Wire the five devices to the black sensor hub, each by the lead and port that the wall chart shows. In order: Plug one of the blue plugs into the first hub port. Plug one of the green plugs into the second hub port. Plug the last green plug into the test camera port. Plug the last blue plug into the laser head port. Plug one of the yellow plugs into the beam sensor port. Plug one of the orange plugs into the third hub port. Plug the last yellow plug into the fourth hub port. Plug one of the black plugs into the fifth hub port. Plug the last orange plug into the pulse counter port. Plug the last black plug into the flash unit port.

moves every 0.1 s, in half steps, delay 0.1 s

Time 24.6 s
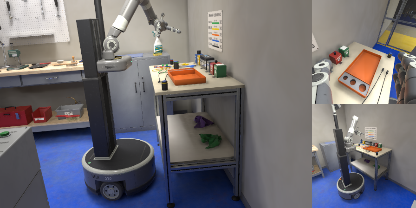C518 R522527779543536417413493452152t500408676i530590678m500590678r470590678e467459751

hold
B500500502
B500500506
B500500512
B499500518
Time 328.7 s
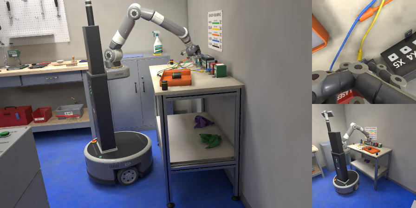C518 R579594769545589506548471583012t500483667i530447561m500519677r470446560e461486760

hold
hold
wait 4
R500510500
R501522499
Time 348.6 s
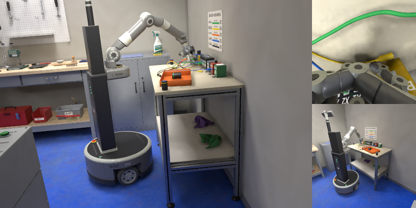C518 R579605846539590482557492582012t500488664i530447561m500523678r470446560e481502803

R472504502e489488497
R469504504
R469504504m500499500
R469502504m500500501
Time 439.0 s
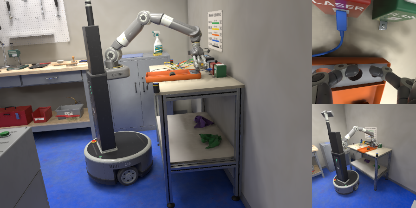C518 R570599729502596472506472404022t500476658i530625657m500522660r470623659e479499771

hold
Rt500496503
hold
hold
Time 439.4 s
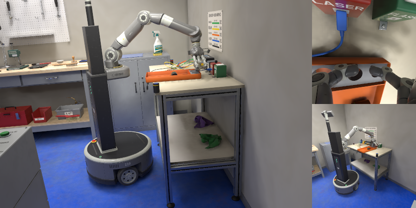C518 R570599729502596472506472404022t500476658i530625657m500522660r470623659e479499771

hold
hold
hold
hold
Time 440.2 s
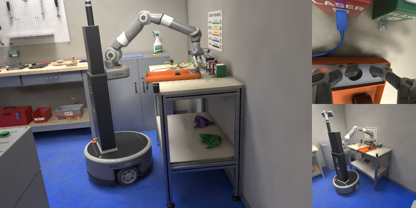C518 R570599729502596472506472404022t500476658i530625657m500522660r470623659e479499771

Rt500495502
hold
hold
Rt500496503
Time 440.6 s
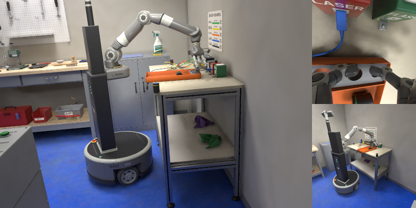C518 R570599729502596472506472404023t500476658i530625657m500522660r470623659e479499771

Rt500496503
hold
hold
hold
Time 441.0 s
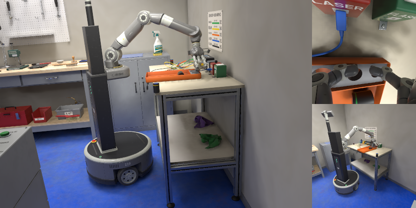C518 R570599728502596472506472404023t500476658i530625657m500522660r470623658e479499771

hold
hold
hold
hold
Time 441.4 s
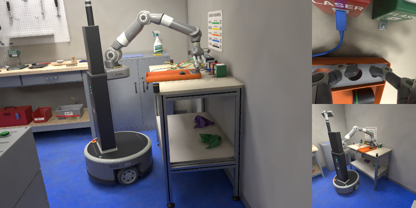C518 R570599728502596472506472404023t500476658i530625657m500522660r470623658e479499771

hold
hold
Rt500497504
hold
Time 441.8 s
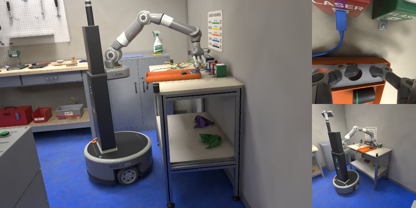C518 R570599728502596472506472404023t500476658i530625657m500522660r470623658e479499771

hold
hold
Rt500496503
hold
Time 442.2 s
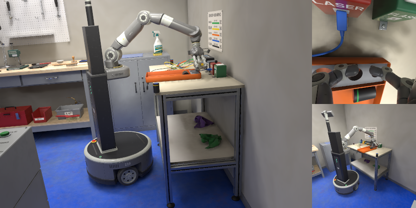C518 R570599729502596472506472404022t500477658i530625657m500522660r470623658e479499771

hold
hold
R501500510506502500500t500495503
R497486517514506501500
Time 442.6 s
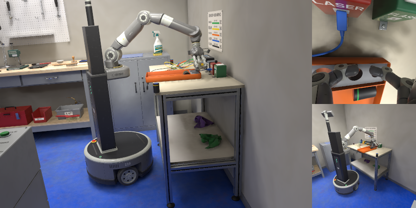C518 R570599729502596472506472404022t500477658i530625657m500522660r470623658e479499771

R491470519521508502500
R485460519527508502500t500501498
R478466515528506501500t500503497
R478474509525506501500
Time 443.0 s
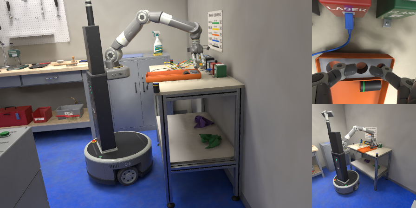C518 R567593733500599487501487401026t500473660i530625657m500522660r470623658e476497767

R480484505517504501500t500502499
R486492502
hold
R499500501
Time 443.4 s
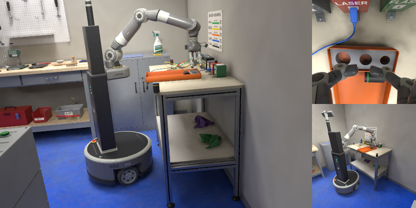C518 R563589734500600499498499400023t500475658i530625657m500522660r470623658e472494764

hold
hold
Rt500501500i500499501r500502498
Rt500507505i500486511m500497506r500489509
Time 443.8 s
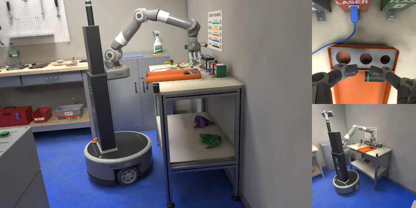C518 R563589734500600499498499400023t500475658i530625657m500522660r470623658e472494764

Rt500530510i500450529m500494519r500456526
Rt500550508i500416532m500494525r500421531
Rt500563494i500408520m500491520r500412520
Rt500550487i500437506r500443507
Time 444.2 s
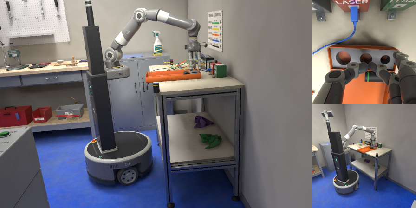C518 R563589734499600499498499400000t500506672i530564689m500522684r470564689e472494764

Rt500536483r500477500
Rt500522485i500487498m500486499r500489499
Rt500514489i500456483m500449487r500451480
Rt500503492i500418415m500399422r500414412
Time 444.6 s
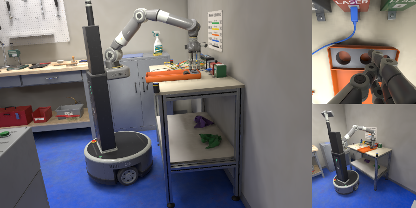C518 R563589734499600499498499400000t500525674i530515689m500541692r470517690e472494764

Rt500491491i500451356m500419355r500451351
Rt500486488i500515360m500457339r500521359
Rt500492488i500546419m500473339r500551418
Rt500501490m500484342
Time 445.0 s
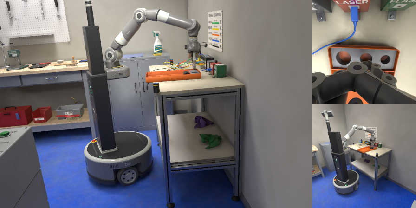C518 R563589734500600500498500400000t500496673i530451556m500508684r470450553e472494764

Rt500503494r500538472
Rt500508494m500497347
Rt500502496i500539471m500475359r500543471
Rt500484497m500453409
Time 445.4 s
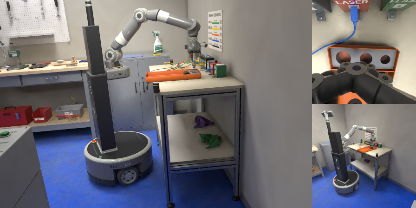C518 R563589734499600499498499400000t500482669i530451556m500495679r470450553e472494764

Rt500474503m500476475
Rt500472504m500511502
Rt500475505m500512504
Rt500483502m500517510
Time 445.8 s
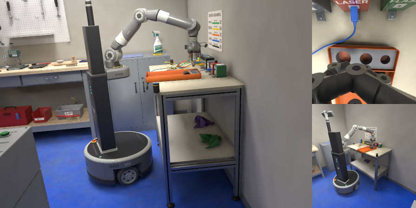C518 R563589734499600499498499400008t500453670i530451555m500485669r470450552e472494764

Rt500489502m500513505
Rm500513504
Rm500513504
Rt500500501m500513503
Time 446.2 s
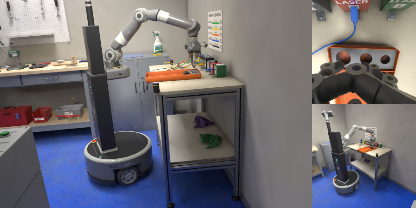C518 R563589734499600499498499400040t500440672i530451555m500503677r470450552e472494764

Rt500501500m500513503
Rt500502500m500513502
Rm500513502
Rt500491502m500508499
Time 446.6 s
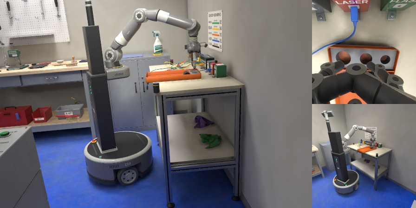C518 R563589734499600499498499400055t500440672i530451555m500519681r470450552e472494764

Rm500508498
Rt500491501m500514501
Rt500495501m500517502
Rt500497500m500517502
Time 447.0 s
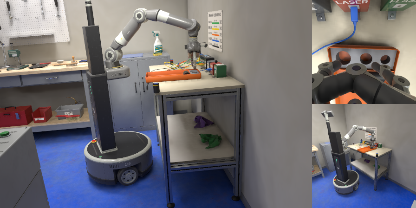C518 R563589734499600499498499400077t500432674i530451555m500532681r470450552e472494764

Rm500515500
Rm500514499
Rm500513498
Rm500513498
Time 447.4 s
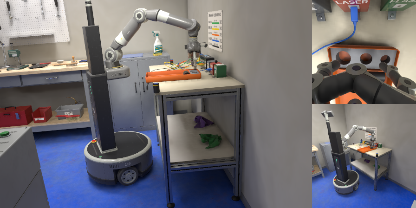C518 R563589734499600499498499400098t500430674i530451555m500551681r470450552e472494764

Rm500513497
Rm500510498
hold
hold
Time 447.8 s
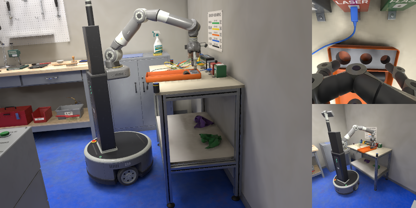C518 R563589734499600499498499400112t500430674i530451555m500565678r470450552e472494764

R497508500497500500500
R496516498
R499524499494498500500
R499528496494498500500
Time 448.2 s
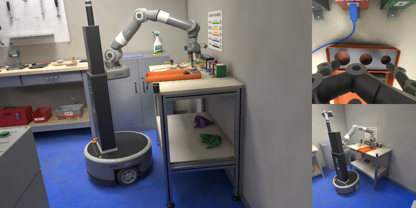C518 R563591734499600498498498400113t500430674i530451555m500566678r470450552e472494764

R499532499494498500500
R499532499494500500500
R499528501496500498500
R499524501e500502494
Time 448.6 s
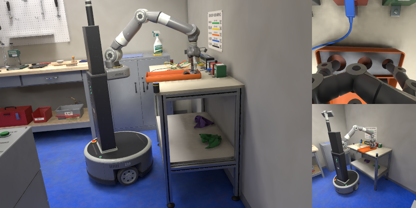C518 R562598734499600494499494400113t500430674i530451555m500566678r470450552e474495765

R500516500
R501512499
hold
R499502501
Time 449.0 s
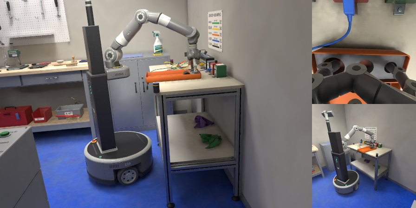C518 R562602734500600493499493400113t500430674i530451555m500566678r470450552e474496764

hold
hold
R499500501499498501500
R500500503499496501500
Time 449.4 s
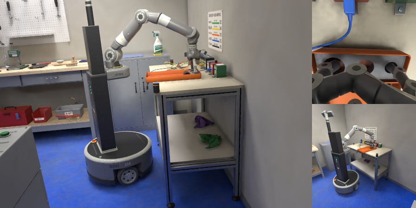C518 R562602734500600493499493400113t500430674i530451555m500566678r470450552e474496764

R500500506500492500500
R497500508500488500500t500503499
R495500513500484500500t500500498
R495502515500480500500t500498497
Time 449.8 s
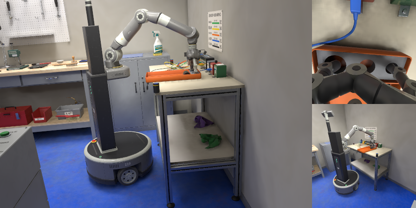C518 R562602735500600493507493400111t500432674i530451555m500566678r470450552e474495765

R492502518500476500500t500495497
R489504524500474500500t500494496
R485502528497470500500m500499500
R483502529499466501500t500498497
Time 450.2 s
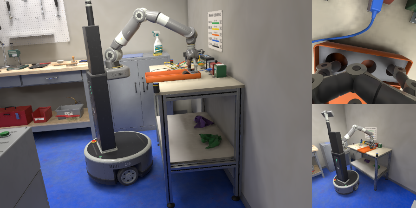C518 R560602739502600493522493403110t500432671i530451555m500566678r470450552e472493765

R480502532500462500500t500501499m500502500
R480500532500460500500t500504501m500504500
R477500534501458501500t500506504m500505500
R476502533501456501500
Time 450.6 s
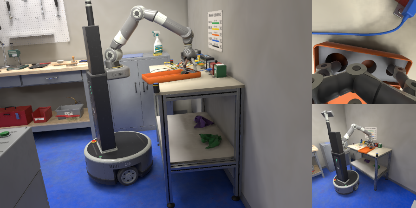C518 R556602746503600493546492411109t500434670i530451555m500567678r470450552e467489767

R476502530500454500500
R476502527500454500500
R478504523499454499500t500490501m500493500
R482504519499452499500t500487500m500491500e478488491
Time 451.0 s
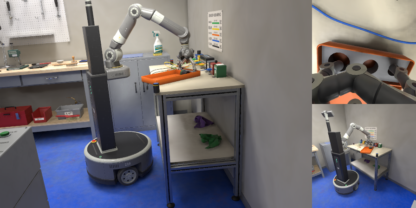C518 R551602752504600496569494428109t500438673i530451555m500571678r470450552e463485767

R485504514499452499500t500485499m500490500e482492487
R487504509499454499500t500489498m500492500
R487502509499454499500t500496497m500497500
R487502509500454500500t500499498m500504501
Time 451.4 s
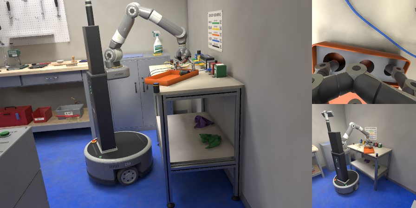C518 R548602755506600497587493452111t500426673i530451555m500560678r470450552e459483765

R488502505500456500500
R488502505499458501500
R487502504500458503500
R487502504501460501500
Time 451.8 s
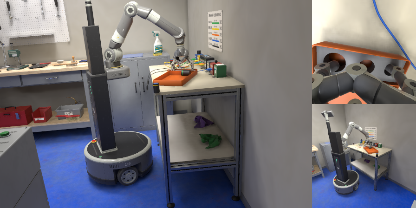C518 R545602756508600498597492478111t500428672i530451555m500562679r470450552e456482764

R489502502501464501500
R490502501500468503500
R493502501500470503500
R493502501500472503500
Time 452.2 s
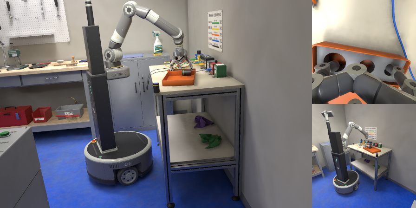C518 R542602757508600499600492499111t500428672i530451555m500562679r470450552e454481763

R493502501500476503500
R494502500500480503500
R494502500500482503500
hold
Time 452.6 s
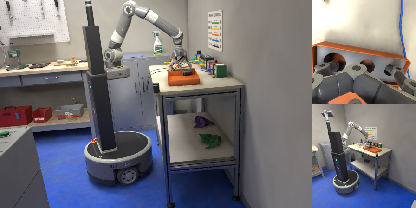C518 R541602757508600500599492511111t500428672i530451555m500562679r470450552e452481762

R499502501500490503500
hold
hold
R497502503499486501500
R496502501499482501500
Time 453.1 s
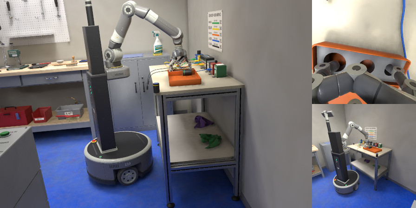C518 R541602757508600501599492513111t500428672i530451555m500562679r470450552e452481761

R494502500500480503500
R497502500500482503500
R497502500
R499502501
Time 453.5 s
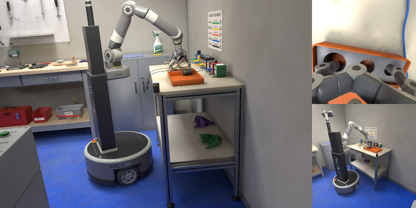C518 R540602757508600501598492519111t500428672i530451555m500562679r470450552e452480761

R504502502499502501500
R510502502499514501500
R510494502500514503500t500505503m500505499
R506486500500508500500t500505503m500504499
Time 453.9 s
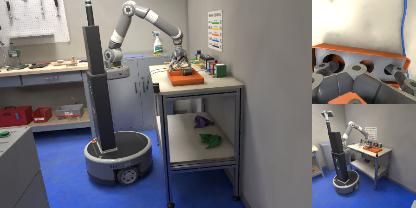C518 R541602757507600500599493513114t500427671i530451555m500564679r470450552e453481762

Rt500504503m500502499
R500496500500500500500t500500501
hold
hold
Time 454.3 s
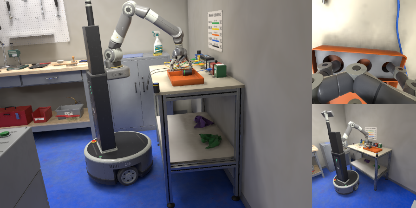C518 R542600757507600500599493509113t500431674i530451555m500567678r470450552e452480762

R500486500
R500472500
R497466497
R495464491
